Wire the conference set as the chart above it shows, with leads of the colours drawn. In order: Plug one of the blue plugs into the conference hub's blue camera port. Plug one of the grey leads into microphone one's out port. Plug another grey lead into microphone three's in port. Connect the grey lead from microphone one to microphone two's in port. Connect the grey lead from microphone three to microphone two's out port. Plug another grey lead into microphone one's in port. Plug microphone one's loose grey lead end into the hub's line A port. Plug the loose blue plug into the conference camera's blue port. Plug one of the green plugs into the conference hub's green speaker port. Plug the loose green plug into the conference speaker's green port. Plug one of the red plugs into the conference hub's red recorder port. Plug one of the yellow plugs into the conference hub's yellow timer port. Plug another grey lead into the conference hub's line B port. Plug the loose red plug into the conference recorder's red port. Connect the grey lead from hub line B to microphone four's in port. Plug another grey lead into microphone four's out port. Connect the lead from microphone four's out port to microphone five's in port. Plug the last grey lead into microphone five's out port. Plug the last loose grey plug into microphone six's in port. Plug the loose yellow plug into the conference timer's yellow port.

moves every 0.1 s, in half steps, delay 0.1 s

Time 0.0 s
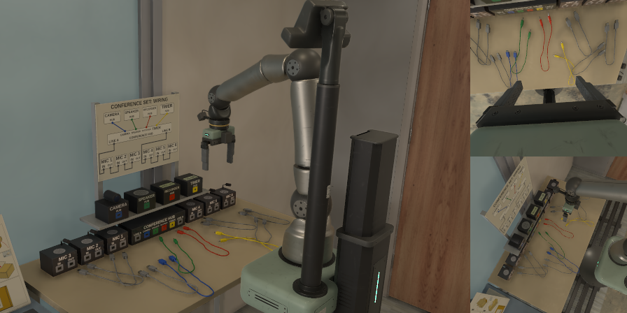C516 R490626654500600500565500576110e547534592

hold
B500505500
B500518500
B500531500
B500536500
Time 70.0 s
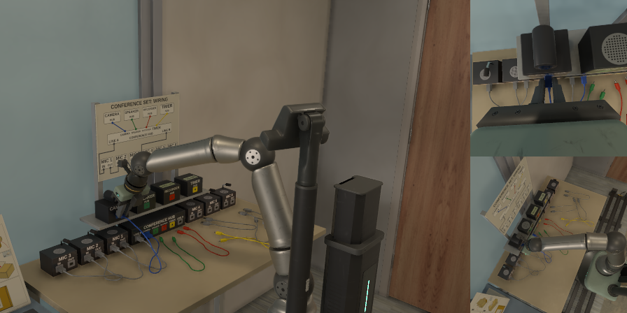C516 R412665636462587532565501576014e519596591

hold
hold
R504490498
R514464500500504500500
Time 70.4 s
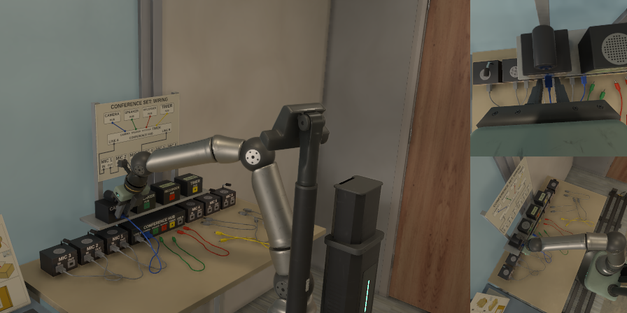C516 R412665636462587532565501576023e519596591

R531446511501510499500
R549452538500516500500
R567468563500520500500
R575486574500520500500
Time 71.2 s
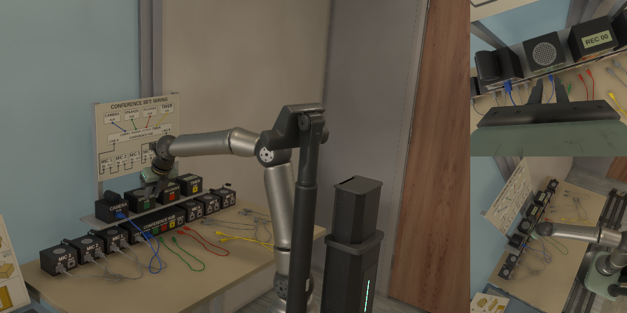C516 R436656655470587540581500559023e530592586

R514598514501522499500
R503608503501522499500
R501602501500520500500
R501586499500514500500
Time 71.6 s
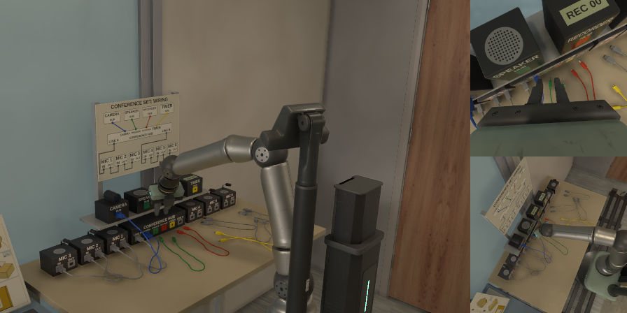C516 R441675660478587545590500544023e526594590

R501562499500510500500
R500530500
hold
hold
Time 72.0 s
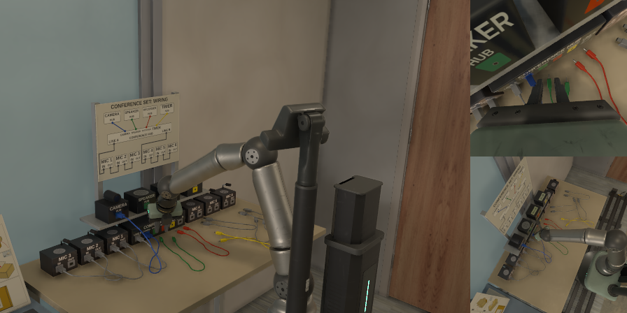C516 R441690660482587546593500537023e521596593

hold
R503518497500498500495
R503536494500496500500
R501538496500496500500
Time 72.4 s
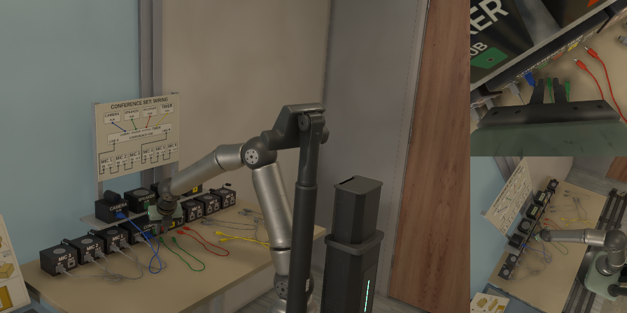C516 R441692660481587546593500538018e520596593

R501530499
R500518500
hold
hold
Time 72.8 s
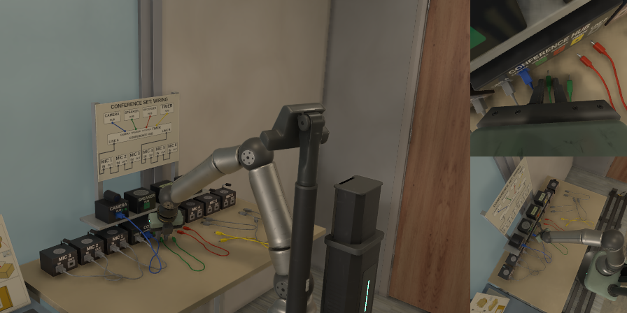C516 R441698659481587546592500539018e518597594

R500500500500500500482
hold
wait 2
R501498499500498500500
R504486498500492500500
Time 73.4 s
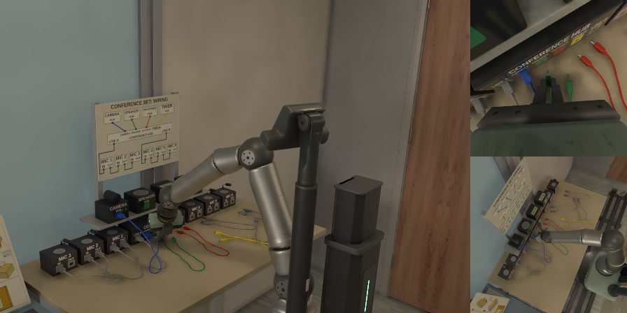C516 R441698659480587546592500539009e518597594

R506474497500484500500
R507474498500474500500
R507482501500466500500
R506490508500462500500
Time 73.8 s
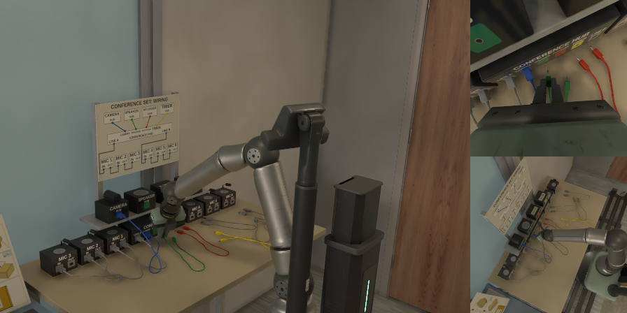C516 R442693659475587543587500550009e523595593

R502498513500464500500
R493506516500468500500
R488508516500474500500
R490506510500484500500
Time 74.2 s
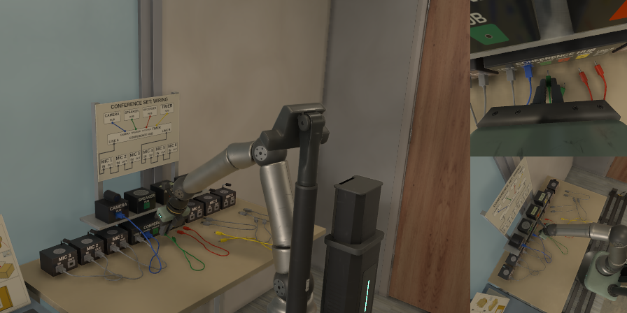C516 R443693661464587535570500571009e528595597

R497502503
hold
hold
hold
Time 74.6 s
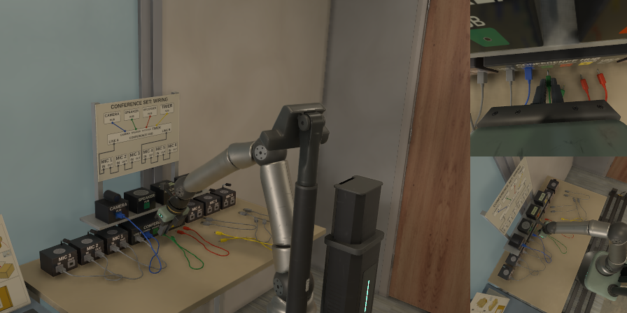C516 R442693663462587532565500576009e528596600

hold
R500502500
R501502499
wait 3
R494500503
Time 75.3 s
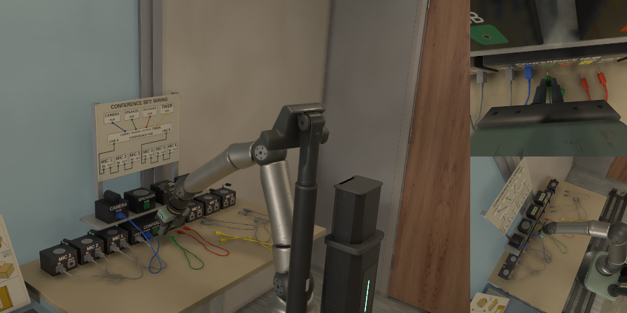C516 R442694662462587532565500576009e528596600

R490498507
R489500509
R489500509
R488500510
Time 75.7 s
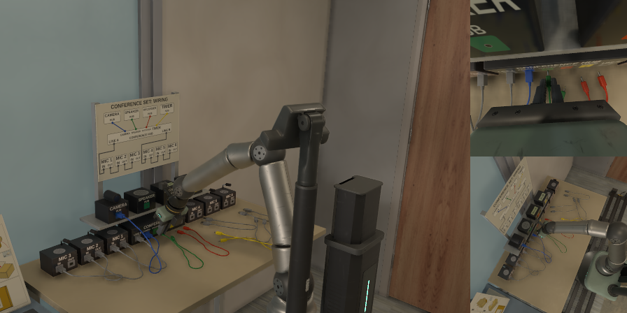C516 R440693664462587532565500576009e527597601

R485502513501500501500
R481502517504500504500
R476502519504500507500
R474502522504500507500
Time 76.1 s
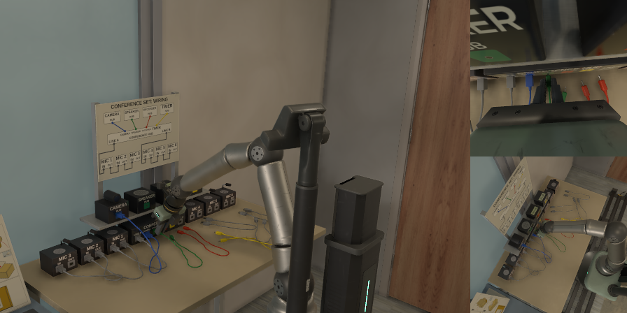C516 R438693665462587533565500576009e525598602

R475502520504500507500
hold
R475502520
hold
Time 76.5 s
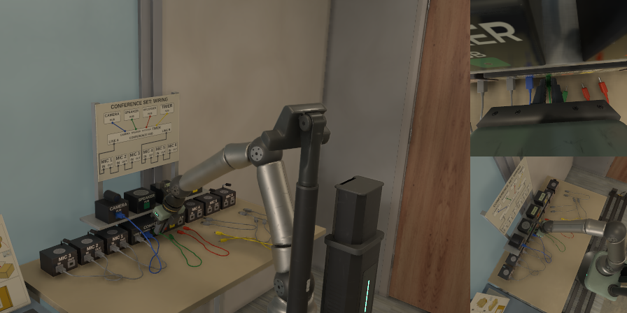C516 R438693666462587532565500576009e525598603

hold
R489502509504500504500
R500500500501500501500
R503500497
hold
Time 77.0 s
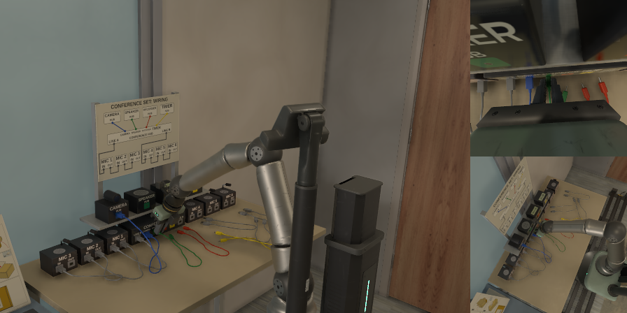C516 R438693666462587532565500576009e525598603

R503500497
hold
R500500500
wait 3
R500500500500500500512
hold
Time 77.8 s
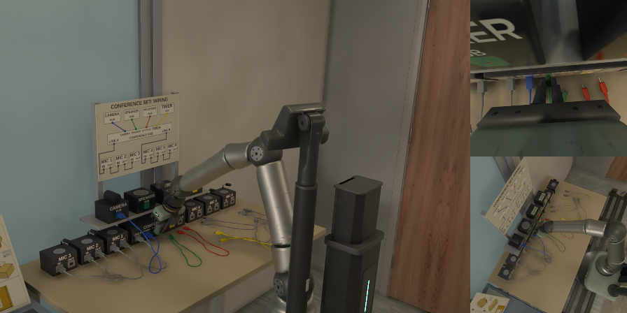C516 R438693666462587533565500576010e525598603

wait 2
R501500499
R513496493500506500500
R526490484500512500500
R531488482500522500500
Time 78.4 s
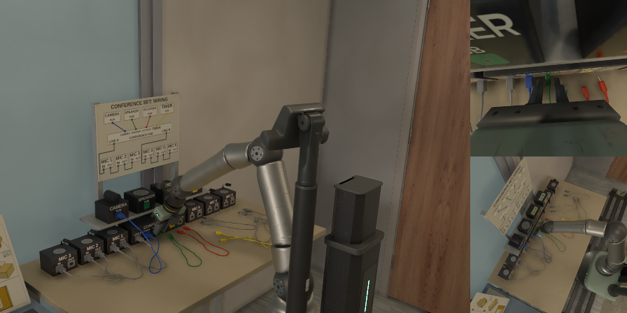C516 R439693665463587533566500575021e526597601

R529490489500530500500
R528492494500532500500
R528492496500534500500
R530494501499530499500
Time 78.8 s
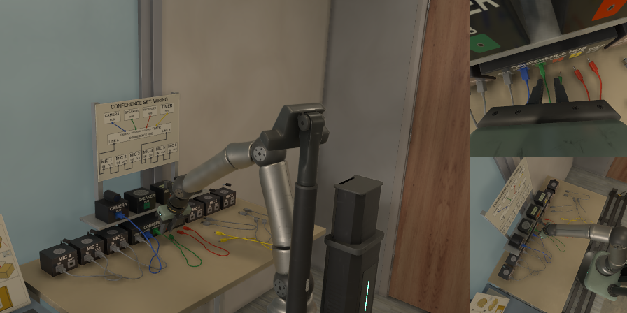C516 R445691662470586540580500560021e527594593

R533494503499524499500
R524496504500514500500
R506498500
hold
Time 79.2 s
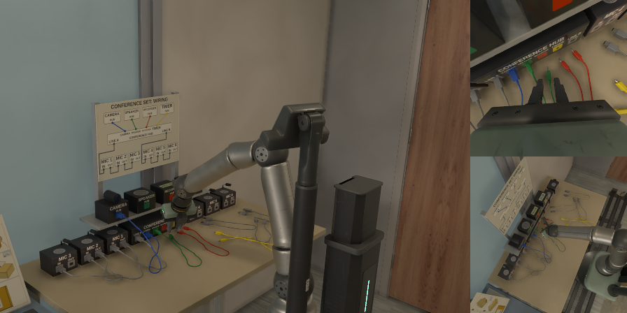C516 R452690662477587544589500545021e528593590

hold
R493516510500494500500
R489532520500488500500
R490538516500490500500
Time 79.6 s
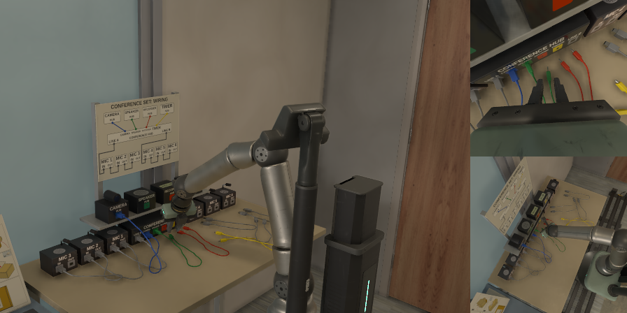C516 R451691663477587544589500546021e527594591

R494530506
R499518501
hold
hold
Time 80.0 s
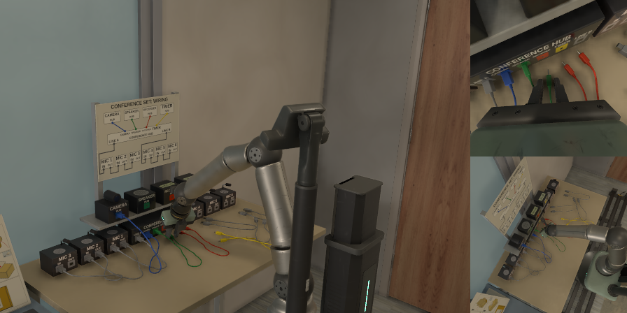C516 R450697665475587543587500550021e524596595

R500500500
R500500500500500500479
hold
hold
hold
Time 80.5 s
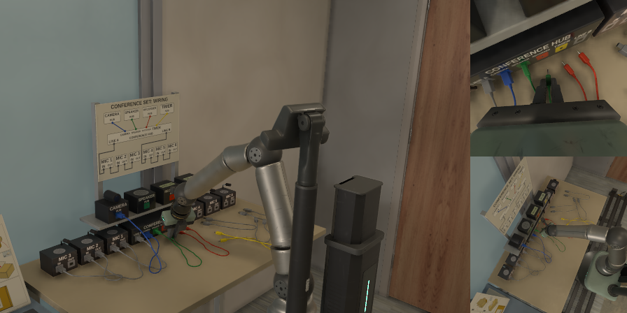C516 R450697665475587543587500550009e524595595

R501496499
R500472492500496500500
R497444483500488500500
R484422474500480500500
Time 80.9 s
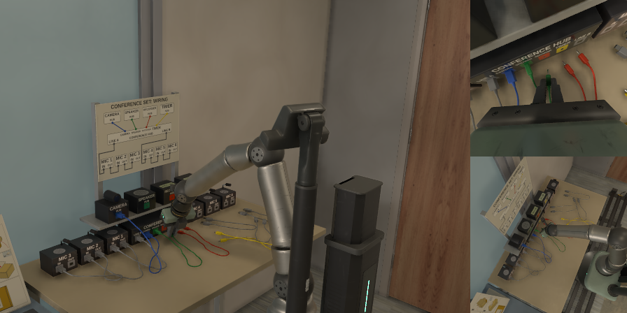C516 R450693664474587543585500552009e526595594

R469412465500474500500
R461410460500470500500
R458414463500470500500
R454434479500476500500
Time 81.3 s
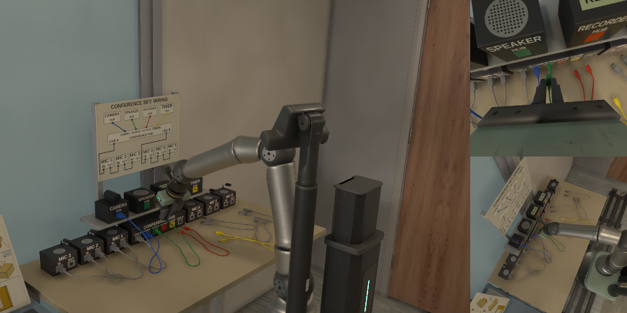C516 R443674656466586537573500569009e533592587

R456458494500484500500
R473482502500492500500
hold
hold
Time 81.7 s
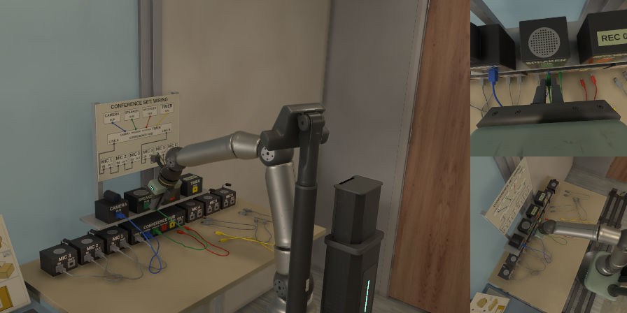C516 R436666655462587533565500576009e532592588

R500500500
hold
hold
R494498503
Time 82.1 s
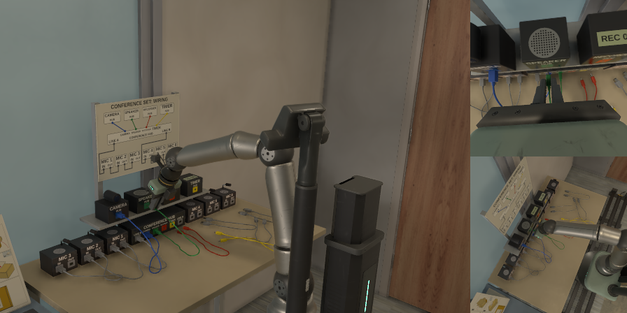C516 R435666655462587533565500576009e532592588

R492498506
R490500507
R489500509
R486502512
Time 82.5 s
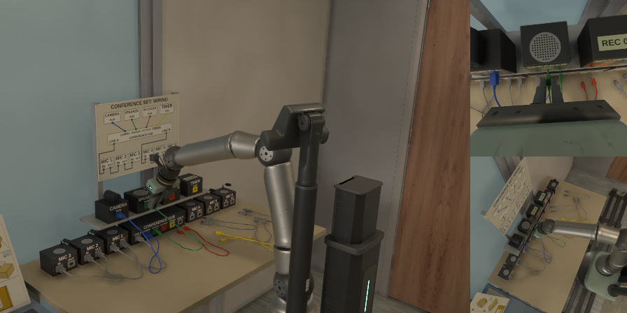C516 R434666656462587533565500576009e530593590

R485500513501500501500
R481502517503500506500
R476502522504500507500
R475502523506500508500
